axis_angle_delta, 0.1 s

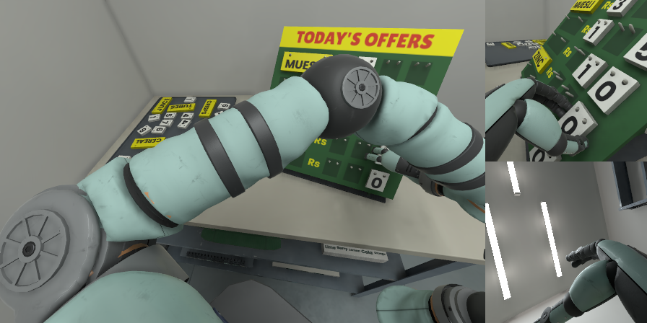R 289 -114 315, 15 44 89, 5 -90 44, 81, tips 13 -10 103, 18 89 104, 3 90 105. L 575 -2 109, 74 17 -65, 22 -98 0, 37, tips 12 -14 105, 18 -64 105, 3 -64 105. Base. Head 39 42. Camera 143 51 479, 46 47 -76, 62 -78 -11

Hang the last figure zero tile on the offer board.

right position: 0.0 0.0 0.0; thumb: 0.0 0.0 0.0; index: 0.0 0.0 0.0; middle: 0.0 0.0 0.0
left position: -0.2 -0.1 0.2; gripper: 4.3; thumb: 0.0 0.3 0.0; index: 0.0 -0.3 0.0; middle: 0.0 -0.4 0.0
base: 0.0 0.0 0.0
